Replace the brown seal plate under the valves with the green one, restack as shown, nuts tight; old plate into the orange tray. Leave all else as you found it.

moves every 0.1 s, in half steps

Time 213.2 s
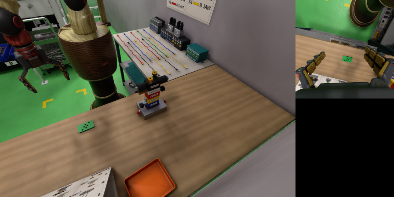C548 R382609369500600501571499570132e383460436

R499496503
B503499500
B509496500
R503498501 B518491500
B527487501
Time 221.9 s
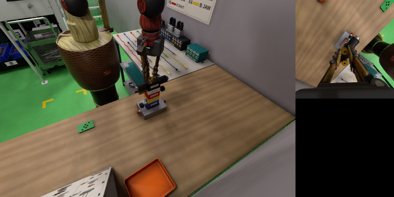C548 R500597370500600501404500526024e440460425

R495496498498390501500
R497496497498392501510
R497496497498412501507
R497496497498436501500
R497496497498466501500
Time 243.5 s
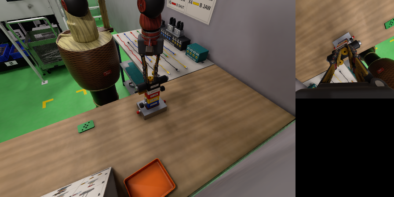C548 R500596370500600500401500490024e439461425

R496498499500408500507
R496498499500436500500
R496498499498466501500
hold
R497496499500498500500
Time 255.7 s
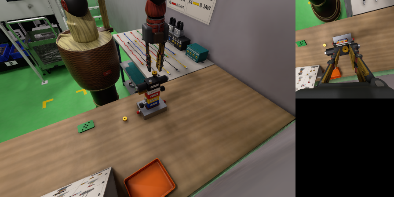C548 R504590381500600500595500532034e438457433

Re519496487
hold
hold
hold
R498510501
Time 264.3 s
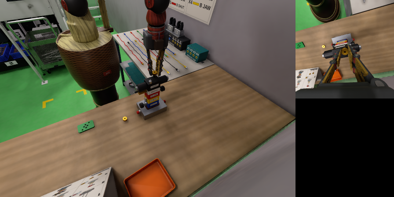C548 R505596381500600500592500539023e441459430

R497498499498384501500
R497498499500384500500
R497498499498384501500
R496498501498382501500
R496498501498382501500
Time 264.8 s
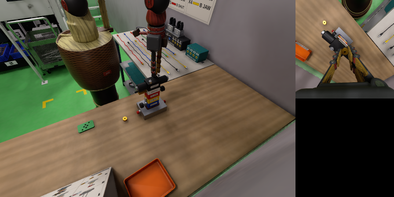C548 R505596381500600501515499599023e441459430

R496498501498384501500
R496498501498384501500
R496498499498384501500
R496498499497384499500
R496498499497384499500
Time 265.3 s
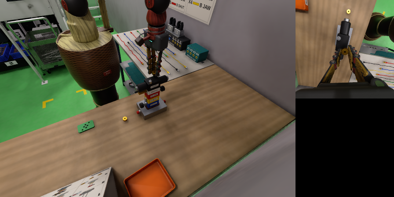C548 R505596381500600501425500566023e441459430

R496498499497382499500
R496498499497382499500
R496498499497384499500
R496498499497384499500
R496498499497388499510
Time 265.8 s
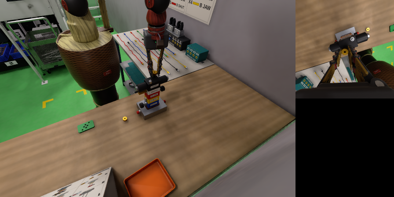C548 R505596381500600501404500471023e441459430

R496498499498408501507
R496498499498436501500
R496498499500466500500
Re510496492
hold
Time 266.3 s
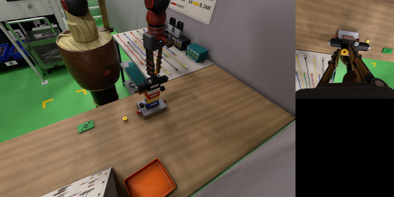C548 R505597381500600501423500436031e441459430

hold
hold
hold
hold
hold
R497496499499544498500
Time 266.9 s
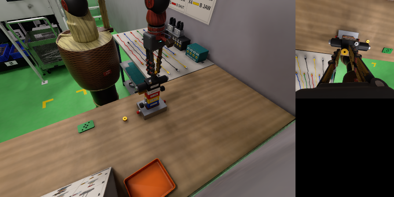C548 R505596381500600500423500437031e441459430

R497498499499586498500
R496496501500610500500
R496498501502612499500
R498496501502612499500
R496498499500612500500
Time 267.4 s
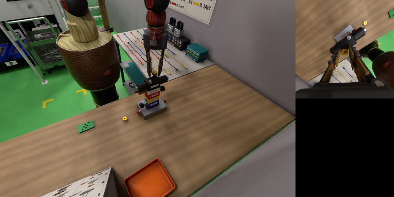C548 R505597381500600500402500517031e441459430

R496496499500612500500
R496496501500612500500
R498496501502612499500
R498498501502612499500
R497498499499612498500
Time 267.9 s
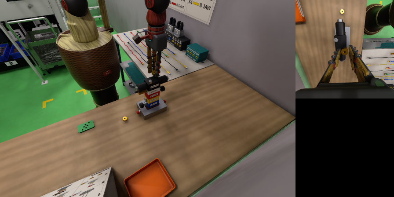C548 R505597381500600500459500591031e441459430

R496496499499612498500
R496496501502612499500
R496496501502612499500
R497498499502612499500
R497498499500612500500
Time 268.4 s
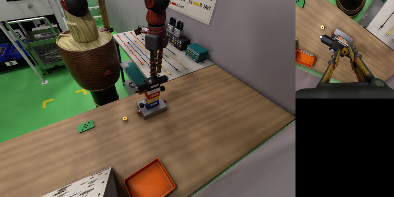C548 R505596381500600500552500585031e441459430

R496498501500612500500
R496496501500612500500
R496496501501612497500
R496496499501612497500
R496496499501612497500
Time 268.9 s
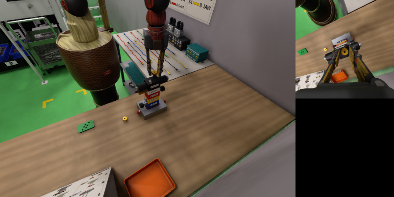C548 R505597381500600500600500505031e441459430

R498496501502612499500
R498496501502612499500
R498498501500612500500
R496498499500612500500
R496498501500612500500
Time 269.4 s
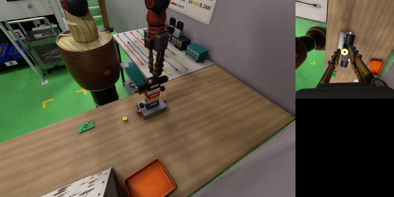C548 R505597381500600500560500420031e441459430

R496496501501612497500
R498496501501612497483
R497496499500612500500
R497496499500604500500
R498496501500568500500
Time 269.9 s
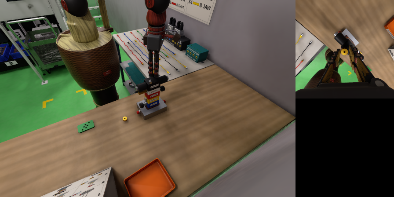C548 R505596381500600500469500405030e441459430

hold
R496496499500506500500
hold
hold
hold
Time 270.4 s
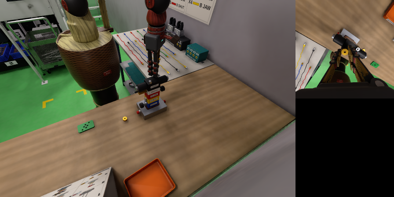C548 R505597381500600500457500410024e441459430

hold
R496496499500454500500
R496496499500408500500
R496496499498384501500
R496496499498382501500
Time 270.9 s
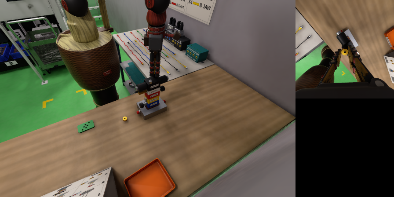C548 R505597381500600500504500400023e441459430

R496496499498382501500
R496496499498382501500
R496496499497382499500
R496496499497382499500
R497496499498382501500
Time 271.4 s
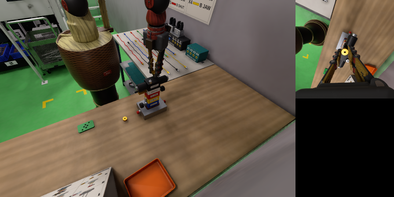C548 R505597381500600500587500451023e441459430

R497496499498382501500
R497496499498384501500
R497498499498384501500
R497498499498384501500
R497498499498384501500
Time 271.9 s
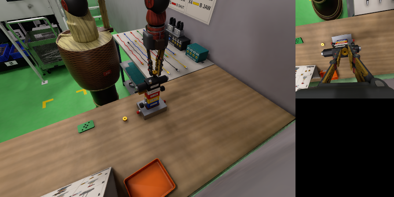C548 R505596381500600500588500548023e441459430

R497498499500384500500
R497498499498382501500
R497498499498382501500
R497498499498384501500
R498498501498384501500
